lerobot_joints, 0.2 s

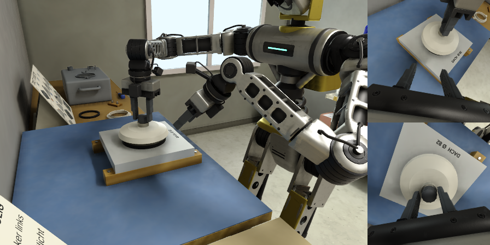R joints 82 39 -79 92 -96 96 -167, 483 -182 143, -1 0 -100, -62 78 1, 40. L joints 50 27 -49 120 -124 81 10, 426 -11 177, 33 -58 -74, -87 -49 0, 54. Torso joints 441. Base. Camera 778 603 457, -46 -81 -37, -87 49 1
{"right_j1.pos": 81.8, "right_j2.pos": 39.3, "right_j3.pos": -79.2, "right_j4.pos": 92.0, "right_j5.pos": -95.8, "right_j6.pos": 95.9, "right_j7.pos": -166.6, "right_grip.pos": 36, "left_j1.pos": 49.5, "left_j2.pos": 26.8, "left_j3.pos": -49.3, "left_j4.pos": 120.0, "left_j5.pos": -123.8, "left_j6.pos": 80.7, "left_j7.pos": 10.4, "left_grip.pos": 49, "t1.pos": 441.2, "forward.pos": 0.0, "left.pos": 0.0, "turn_left.pos": 0.0}

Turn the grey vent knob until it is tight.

{"right_j1.pos": 81.8, "right_j2.pos": 39.4, "right_j3.pos": -79.2, "right_j4.pos": 92.0, "right_j5.pos": -95.8, "right_j6.pos": 95.8, "right_j7.pos": -166.7, "right_grip.pos": 36, "left_j1.pos": 49.5, "left_j2.pos": 26.8, "left_j3.pos": -49.3, "left_j4.pos": 120.0, "left_j5.pos": -123.8, "left_j6.pos": 80.7, "left_j7.pos": 10.4, "left_grip.pos": 49, "t1.pos": 441.2, "forward.pos": -0.1, "left.pos": 0.0, "turn_left.pos": 0.0}
